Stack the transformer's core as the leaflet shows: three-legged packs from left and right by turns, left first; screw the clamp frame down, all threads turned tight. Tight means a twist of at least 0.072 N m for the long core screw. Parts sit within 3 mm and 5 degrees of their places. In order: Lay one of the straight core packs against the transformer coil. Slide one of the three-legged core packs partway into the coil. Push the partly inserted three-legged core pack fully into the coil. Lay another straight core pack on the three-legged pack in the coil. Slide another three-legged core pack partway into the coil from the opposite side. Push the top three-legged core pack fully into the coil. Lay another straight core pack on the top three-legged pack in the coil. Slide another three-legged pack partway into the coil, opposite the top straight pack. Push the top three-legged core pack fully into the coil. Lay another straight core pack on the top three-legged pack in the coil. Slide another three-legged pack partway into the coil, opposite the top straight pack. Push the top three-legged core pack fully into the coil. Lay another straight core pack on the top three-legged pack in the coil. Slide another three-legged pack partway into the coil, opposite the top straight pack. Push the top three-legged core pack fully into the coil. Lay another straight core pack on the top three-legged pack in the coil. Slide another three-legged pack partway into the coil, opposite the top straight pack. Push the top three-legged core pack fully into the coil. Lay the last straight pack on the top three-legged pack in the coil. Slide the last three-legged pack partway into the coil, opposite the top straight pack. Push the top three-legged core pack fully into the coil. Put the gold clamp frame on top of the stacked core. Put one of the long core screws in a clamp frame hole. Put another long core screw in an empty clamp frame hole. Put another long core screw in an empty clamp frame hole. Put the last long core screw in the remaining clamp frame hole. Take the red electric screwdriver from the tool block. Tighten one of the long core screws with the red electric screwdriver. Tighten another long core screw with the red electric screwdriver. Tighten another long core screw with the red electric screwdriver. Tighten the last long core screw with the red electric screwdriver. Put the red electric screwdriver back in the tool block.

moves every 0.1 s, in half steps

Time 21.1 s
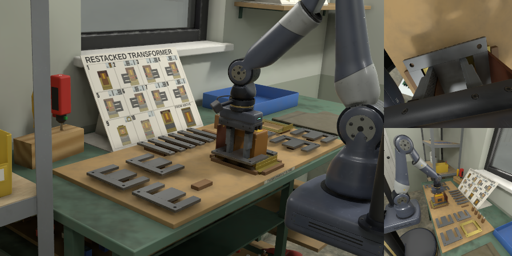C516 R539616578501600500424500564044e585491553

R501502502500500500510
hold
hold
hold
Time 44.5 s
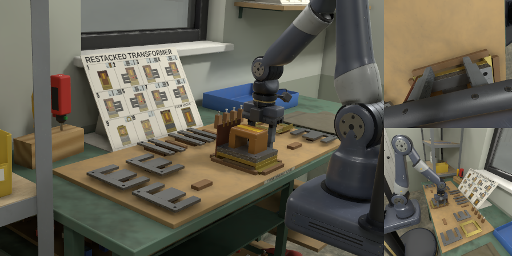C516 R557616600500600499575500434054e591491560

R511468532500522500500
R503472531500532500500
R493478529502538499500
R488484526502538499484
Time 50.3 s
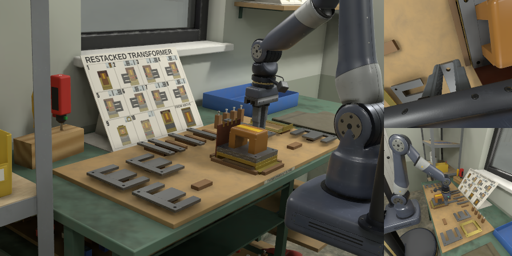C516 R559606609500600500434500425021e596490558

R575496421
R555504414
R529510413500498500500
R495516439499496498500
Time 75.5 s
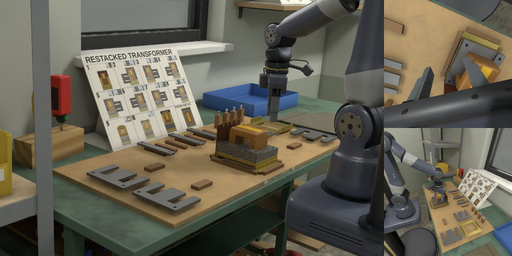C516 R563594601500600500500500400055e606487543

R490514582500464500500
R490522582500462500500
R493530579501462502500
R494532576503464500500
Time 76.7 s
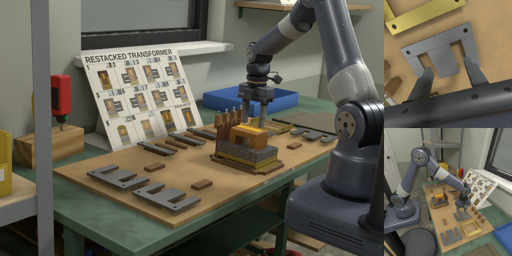C516 R558613651500600500574500433055e587504588

R498512528501486502500
hold
R502498499
R502498499
hold
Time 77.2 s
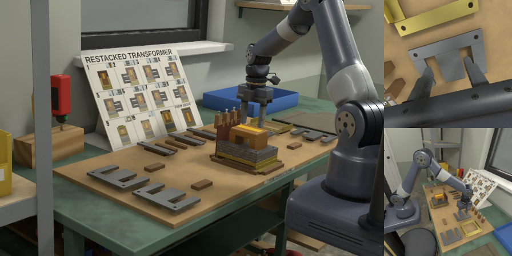C516 R558614654500600500576500435055e586506591

hold
R500498497
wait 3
R508506504
R515514506
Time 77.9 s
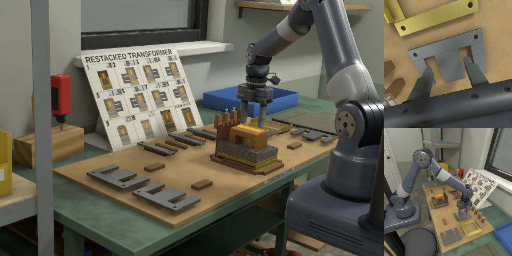C516 R559615654500600500576500435055e586506591

R512520505
R504522502
R502518499
R502510499
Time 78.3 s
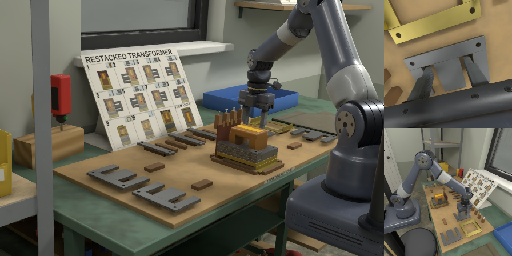C516 R560619655500600500576500435055e586508594

hold
hold
R502498499500500500460
R502498499500500500460
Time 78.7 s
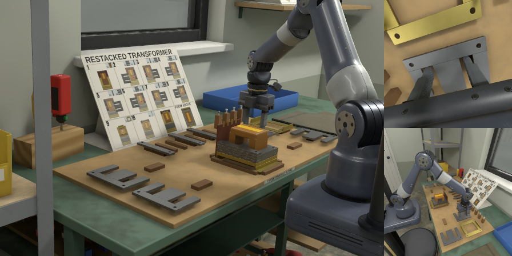C516 R560620655500600500576500435050e586508594

R500498500500500500460
R500498500500500500460
R502498499502500499490
R502498499502500499490
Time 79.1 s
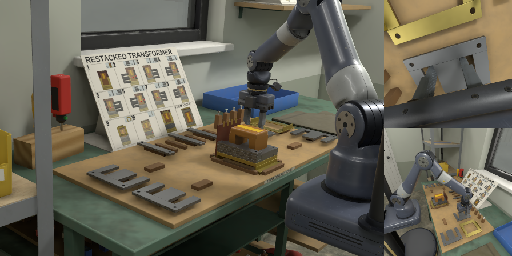C516 R560620655500600500576500435044e586508594

R502498499500500500490
R502488499
R502476499
R500470500
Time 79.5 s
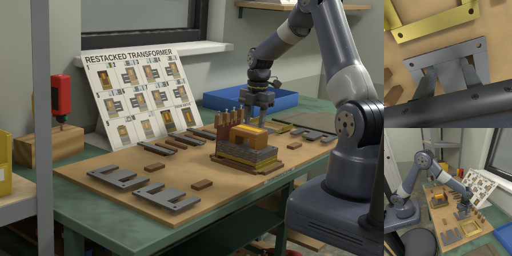C516 R560617655500600500576500435044e586507593

R500472497
R500482500
R500492500
hold
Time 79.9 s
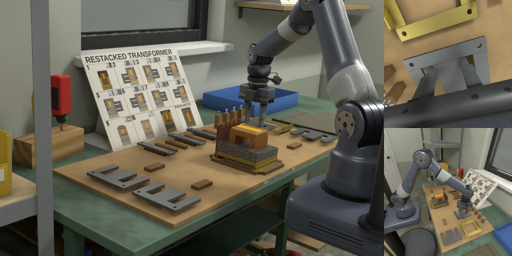C516 R560615655500600500576500435044e586506591

hold
R510490471
R516484442
R521480419
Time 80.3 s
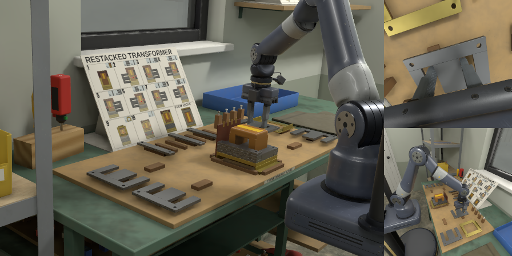C516 R562613647500600500576500435044e588503587

R523478410
R526476404500498500500
R525476403
R525478403
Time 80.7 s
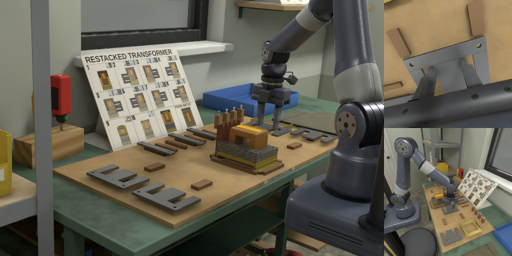C516 R567608625500600501577501436044e594494571

R519480405
R501490408
R481500416
R469508445
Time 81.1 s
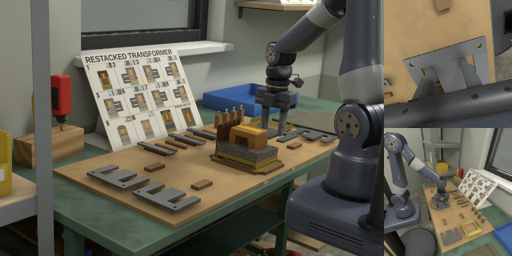C516 R566607606500600501577500436044e599489556

R465514472497502500500
R477510488
hold
hold
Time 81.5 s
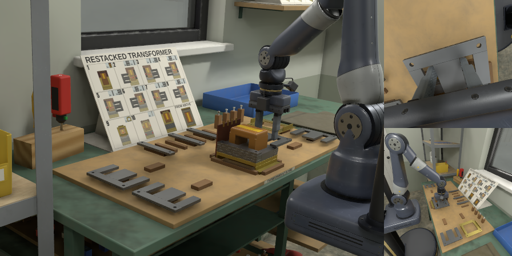C516 R562609604500600500576500435044e596490557

hold
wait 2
R500498503
hold
R501498502
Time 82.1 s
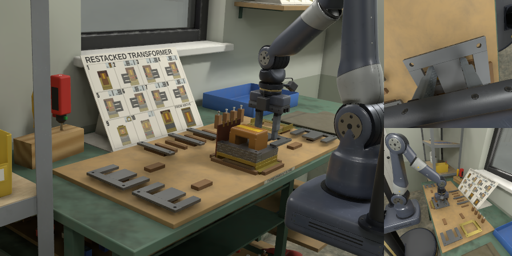C516 R562609604500600500576500435044e596490557

hold
hold
R497498500
R496500498
R492498494
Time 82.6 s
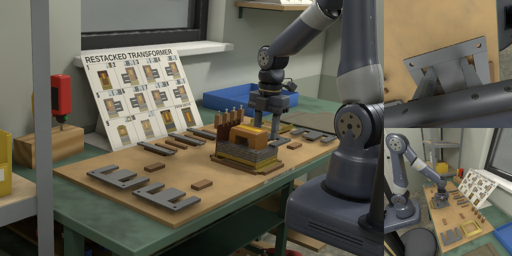C516 R561610604500600500576500435044e596490558

R488498486
R485498482
R481498477
R478496474
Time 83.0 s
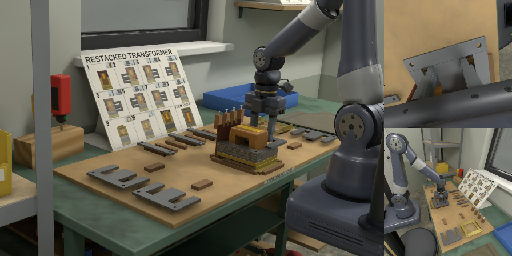C516 R557610600501600500576500436044e595490556

R481498474
R486500480
R490500488
R495500494
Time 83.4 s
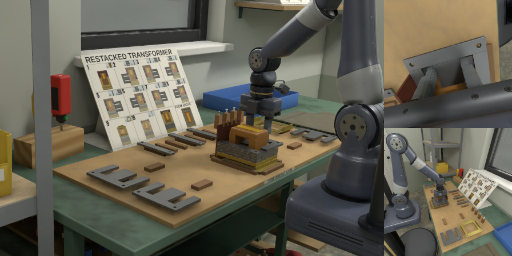C516 R554610596500600500576500436044e594490555

hold
R500500500
hold
hold
R500498500500500500500
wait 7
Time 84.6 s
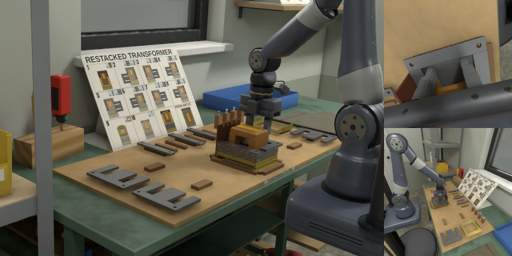C516 R554610596500600500576500436044e594490555

R500500500500500500510
hold
hold
hold
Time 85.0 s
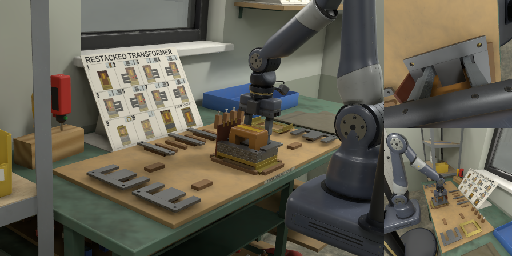C516 R553610596500600500576500436054e594490555

R503496500
R503484500
R505474503
R517478517
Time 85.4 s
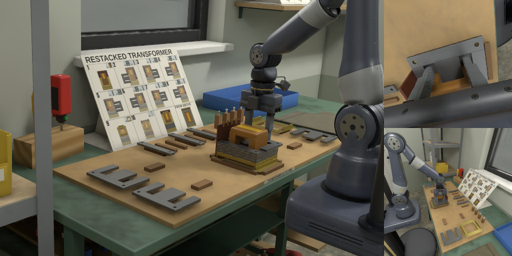C516 R554607597499600500576500436054e596489553

R528488534
R537498544
R536512543
R522546526
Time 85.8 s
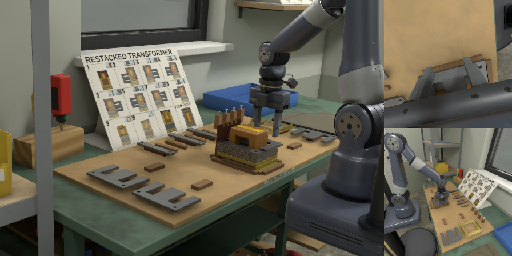C516 R562608605499600500576500435054e597489556

R506570508502500499500
R495550494
R490514485500500500500
R485500479497500503500
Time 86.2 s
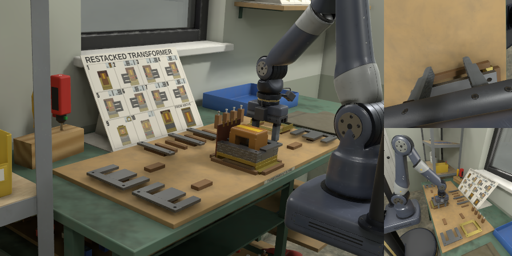C516 R560617604500600499576500436054e592492562

R483498477494500505500
R486498480
R490500485
R491500489
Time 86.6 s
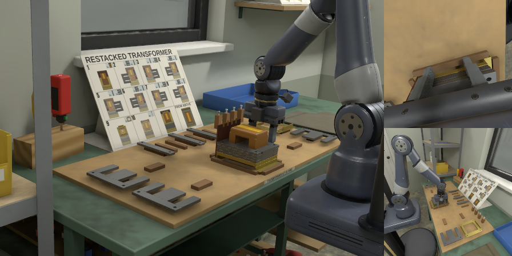C516 R557617600498600497576500436054e591491561

R495500494
hold
hold
R499500496
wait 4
R506488510502506499500
